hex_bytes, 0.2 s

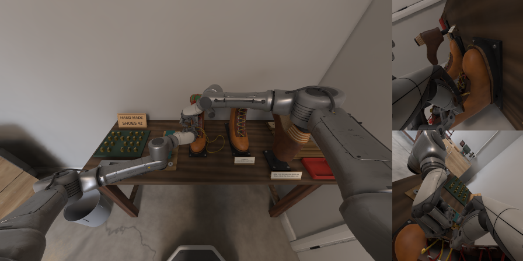R -36 472 555, -1 99 17, -100 -2 3, 5, tips 17 35 123, 18 67 124, 7 47 76, -11 43 71. L -35 489 544, 7 22 97, -100 -2 8, 0, tips 18 -44 123, 20 -59 125, 7 -47 73, -11 -45 64. Base. Head 0 42. Camera 615, 0 67 74, 100 0 0

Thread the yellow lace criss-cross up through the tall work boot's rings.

7FB7ED7CB800800800F318008008008008008008007FF80D800800800800800800800800800FFF80080080080280C7FB8017F37F08007FA7EF800800800800800
